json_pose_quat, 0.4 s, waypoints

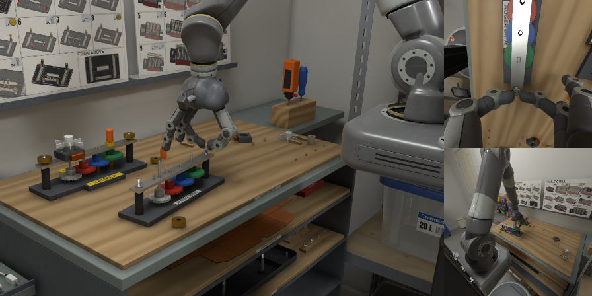R 502 120 984, 1 -10 -100, 100 6 0, 7, tips 0 -18 158, 30 95 177, 0 13 160, -30 97 176. Base. Camera -183 1071 1375, 53 -79 -32, -82 -57 4
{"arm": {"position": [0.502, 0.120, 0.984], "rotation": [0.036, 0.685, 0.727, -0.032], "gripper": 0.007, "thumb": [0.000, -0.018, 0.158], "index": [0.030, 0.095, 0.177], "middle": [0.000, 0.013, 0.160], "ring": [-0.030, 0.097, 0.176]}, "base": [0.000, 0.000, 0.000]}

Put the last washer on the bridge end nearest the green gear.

{"arm": {"position": [0.502, 0.120, 0.981], "gripper": 0.000, "thumb": [0.000, -0.016, 0.156], "index": [0.030, 0.094, 0.177], "middle": [0.000, 0.007, 0.157]}}
